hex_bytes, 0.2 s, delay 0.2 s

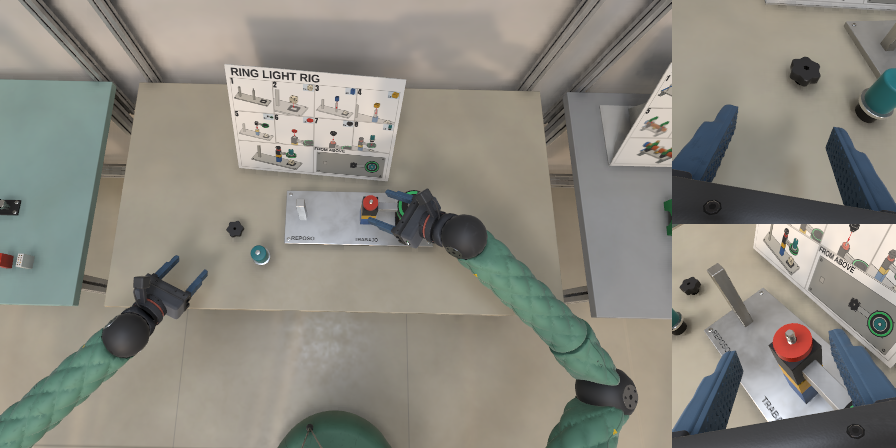R 114 923 279, -70 55 45, 54 0 84, 68. L -350 1008 151, 37 55 75, 90 -1 -44, 70. Base. Camera 1106, 1 97 25, 100 -1 0

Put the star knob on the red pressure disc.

90E72495B90B6D57236217F37E88108008008005E17FF7FF7FC
